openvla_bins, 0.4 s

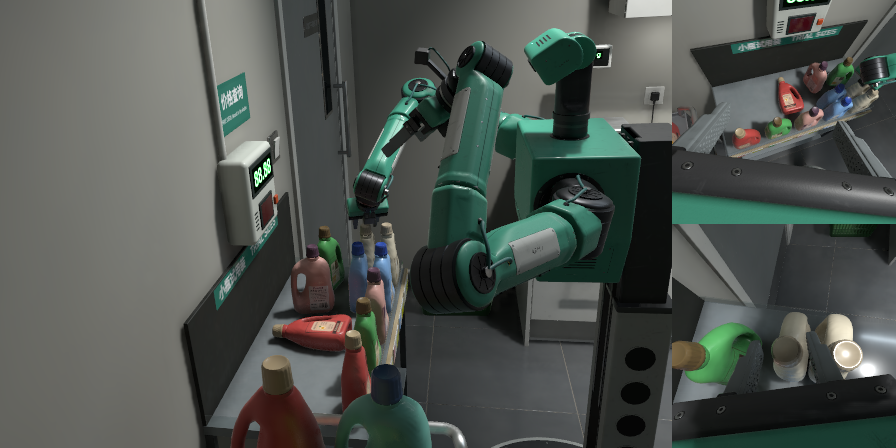R 85 -2 1795, -2 46 89, 99 -12 9, 47. L 133 -156 1159, -54 48 69, 61 -34 72, 110. Base. Camera 1716, -7 -92 -38

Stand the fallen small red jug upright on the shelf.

96 139 79 127 76 90 157 128 128 128 128 128 128 255 128 128 128
